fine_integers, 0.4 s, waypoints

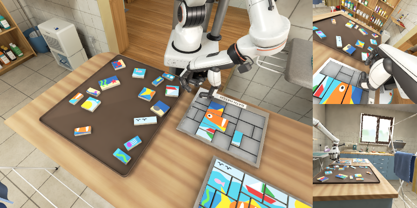R 493 66 41, 17 -6 -98, -37 -93 -1, 16, tips 24 39 155, 25 92 156, 9 61 106, -15 57 94, -31 56 84. Base. Camera 951 10 526, -61 -13 -78, -20 98 0
49315,6601,4139,30470,-5777,2827,1637,2430,3923,15464,2482,9237,15636,876,6143,10567,-1473,5705,9374,-3068,5594,8412,0,0,0

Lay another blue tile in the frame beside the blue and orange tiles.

45214,-2591,4090,30098,-6957,2678,1345,2435,4170,15366,2477,8776,15549,875,6151,10432,-1380,5707,9276,-2977,5602,8363,-1,2,1
